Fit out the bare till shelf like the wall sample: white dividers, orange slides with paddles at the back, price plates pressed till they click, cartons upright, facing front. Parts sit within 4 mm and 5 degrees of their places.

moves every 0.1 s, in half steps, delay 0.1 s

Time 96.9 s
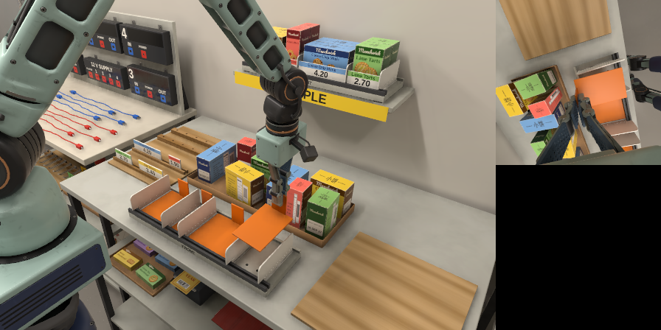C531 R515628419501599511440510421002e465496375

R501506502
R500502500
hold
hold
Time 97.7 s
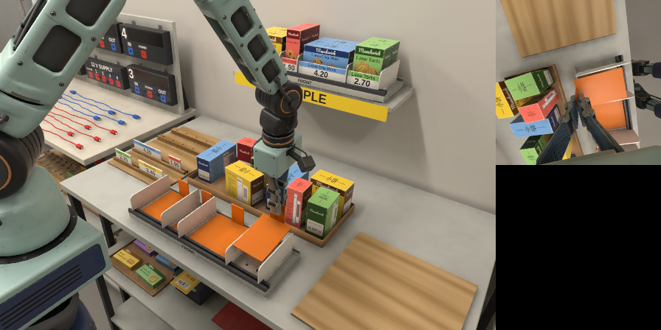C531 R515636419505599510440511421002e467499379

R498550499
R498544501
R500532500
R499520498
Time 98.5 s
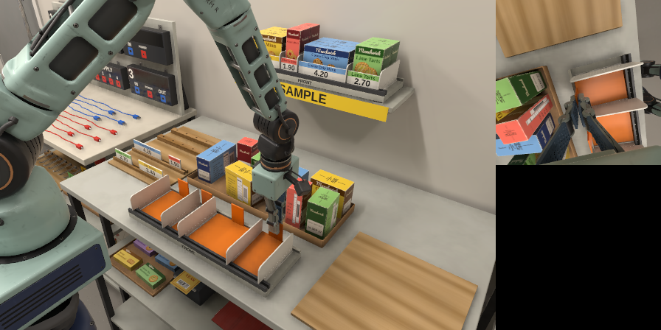C531 R514647418505599510440511421003e473505381

R501510496492500500500
R500516500486498502500
R499518504485498504500
R499516504488500503500
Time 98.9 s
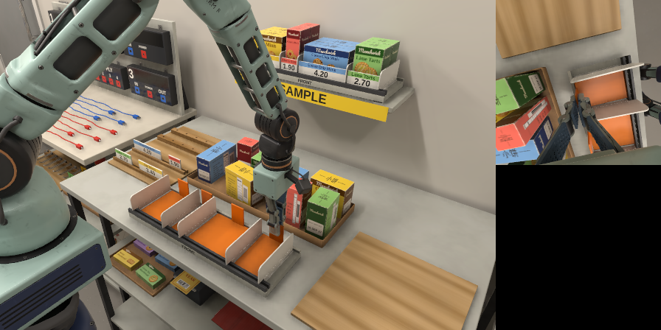C531 R515649419503600502440503420002e473507388

R498510501492500500500
hold
hold
hold
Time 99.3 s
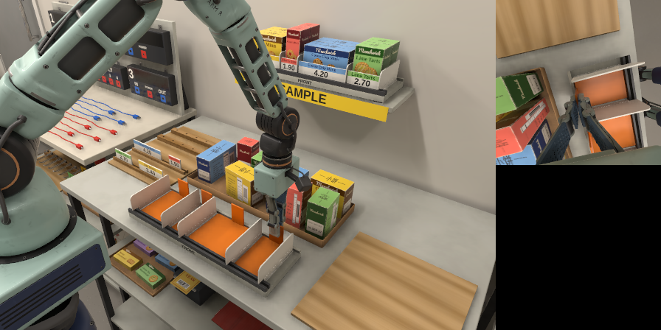C531 R515650419503600499440501420002e473508390

R500500500500500500500
hold
hold
hold
R500500500500500500512
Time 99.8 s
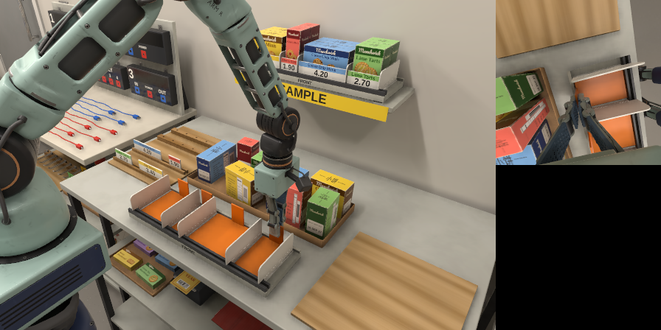C531 R515650419503600499440501420002e473508390

hold
hold
hold
R500492500
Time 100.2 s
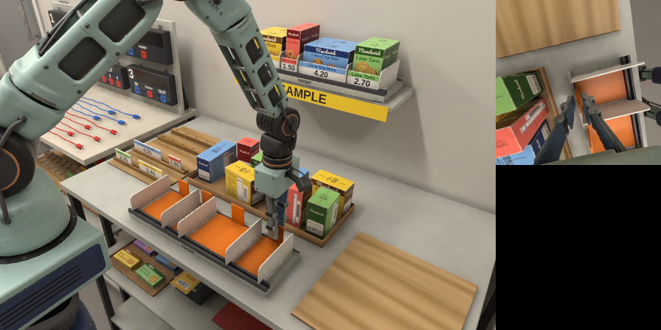C531 R515650419503600499440501420018e473508390

R498472501
R496454501
R491444505
R483446513
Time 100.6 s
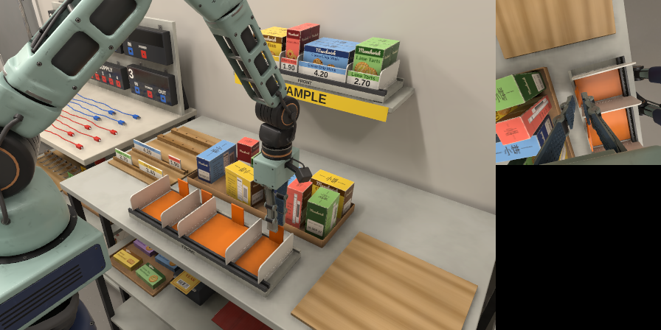C531 R514641420503600499440501420018e468502388

R470458525
R455472540499500502504
R437484555
R421496566
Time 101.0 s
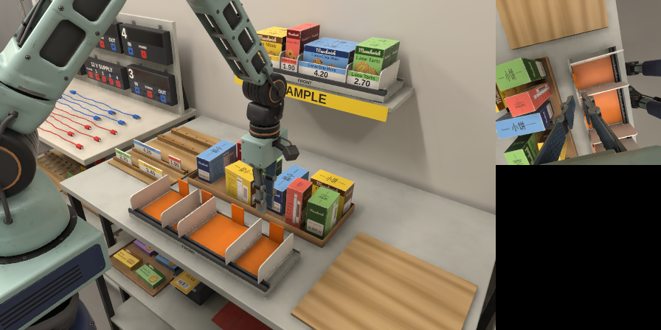C531 R504634428502600499440500420022e461497390

R411500575
R410502577
R410502577
R408502578
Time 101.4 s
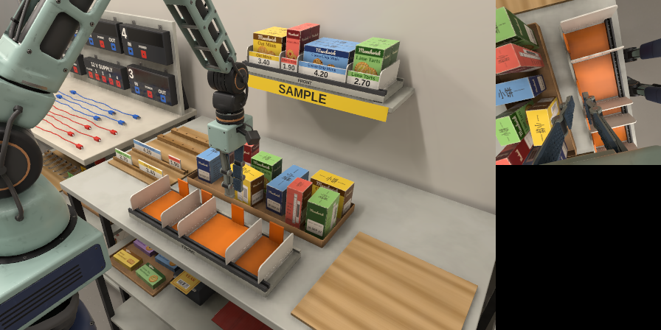C531 R484635445503600498440500420022e452496401

R406502578
R408504578501500502500
R408504580
R408504580
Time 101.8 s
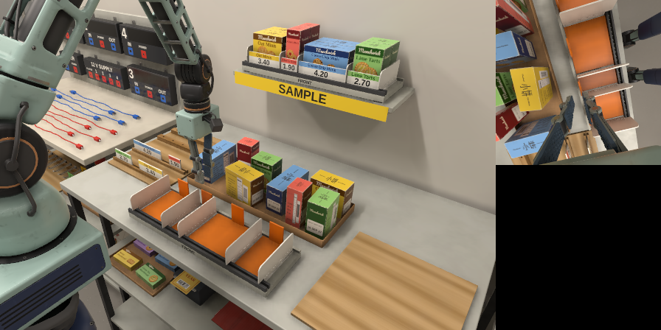C531 R463635462502600499440500420022e443497411

R406504578502502501500
R408502578
R408502578501500502500
R410504577e455524546
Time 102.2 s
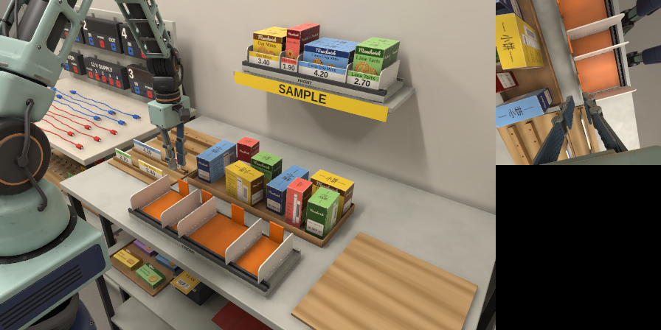C531 R442636479501600499439500420022e434501421

R410504577501500502500e454526544
R418504571502500501500e461526540
R433512556502500501500e468526534
R451522541
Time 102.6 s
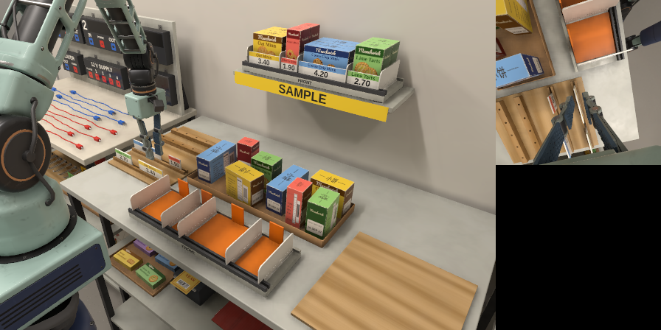C531 R424637494501600499439500420022e424507431

R470532527
R485534514
R493526506
R498516501
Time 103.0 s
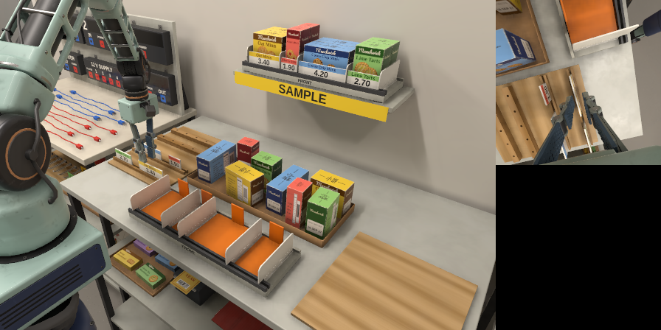C531 R419644498500600499439500420022e422513435

R500510500
hold
hold
hold
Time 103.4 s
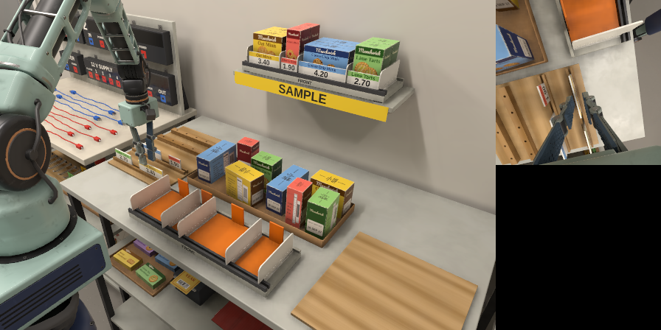C531 R419645498500600500439500420022e422513436

R502514506501500502500
R501526512
R500530515
R499528511
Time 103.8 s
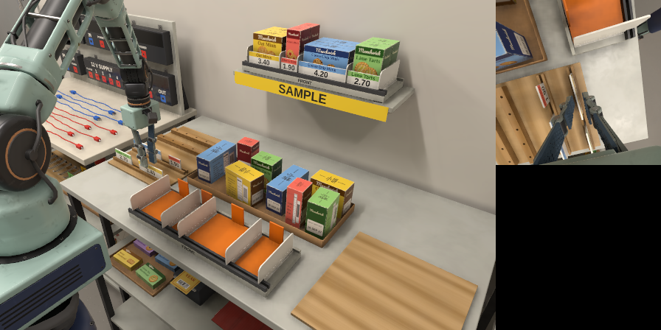C531 R419650500499600500440499420022e423517438

R499530504
R501532502
R501524502
R500516500502500499478
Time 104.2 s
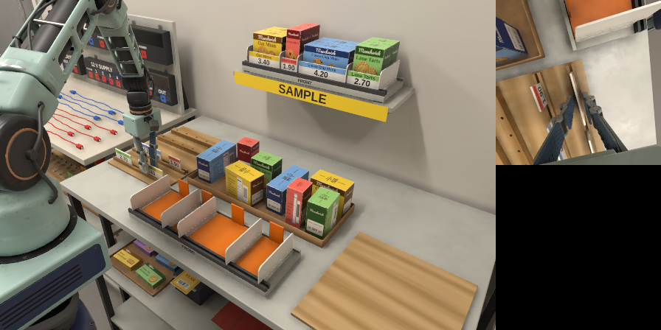C531 R419656501500600500439500420022e423522441

R500508500
hold
hold
hold
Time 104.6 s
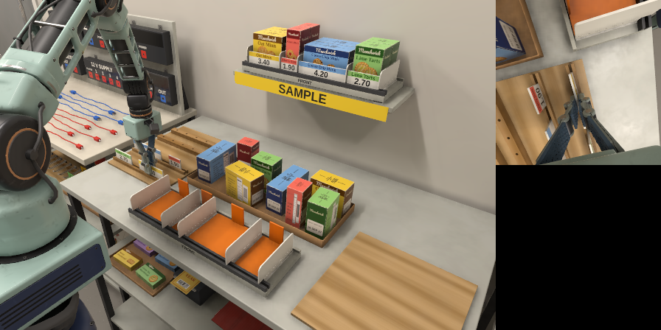C531 R419657501500600500439500420003e423522441

hold
R500496500
R500474500
R502452499
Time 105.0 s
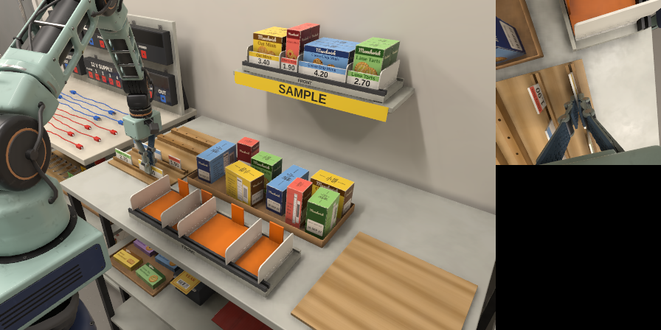C531 R419653501500600501439500420003e423521440

R503440495
R502442491501500502500
R503446482
R505452472
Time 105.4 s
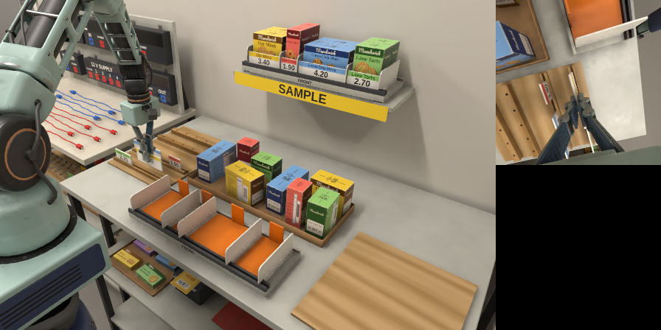C531 R420642499499600501439501420003e424512434

R508460460
R509466452
R512472439501500502500
R516478425
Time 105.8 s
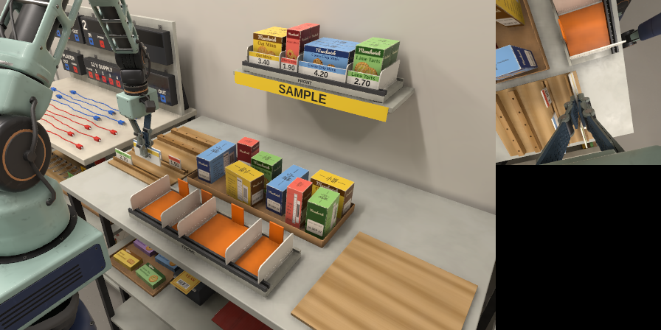C531 R422635488499600502439501421003e425502425

R519476403
R523474388499500502500
R524472379
R525474381501498502500
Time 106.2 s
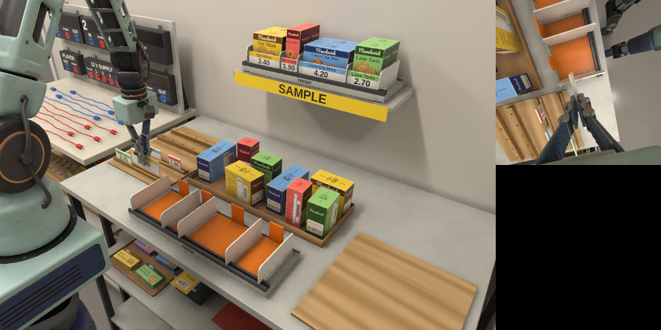C531 R427629464497600503439501421003e427490409

R519480399
R517486418499500502500
R512500440
R508514456
